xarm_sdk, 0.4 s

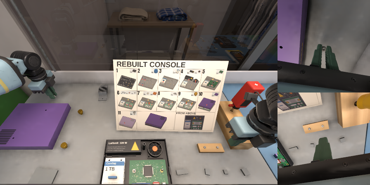R 319 -309 112, 0 0 -100, 2 -100 0, 0. L 589 444 35, 0 1 -100, 100 0 0, 11. Base. Head 0 47. Camera 163 0 521, 68 0 -74, 0 -100 0
right.set_servo_cartesian([319.2, -309.3, 112.3, 179.9, -0.2, 1.3])
right.set_gripper_position(0)
left.set_servo_cartesian([588.7, 444.3, 35.1, 179.9, -0.3, 90.1])
left.set_gripper_position(83)
base.move(0.0, 0.0, 0.0)
head.move(0.0, 47.5)

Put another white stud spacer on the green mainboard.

right.set_servo_cartesian([319.0, -309.4, 112.3, 179.9, -0.2, 1.3])
right.set_gripper_position(14)
left.set_servo_cartesian([545.0, 375.3, 66.6, 180.0, -0.3, 90.2])
left.set_gripper_position(2)
base.move(-0.1, 0.0, 0.0)
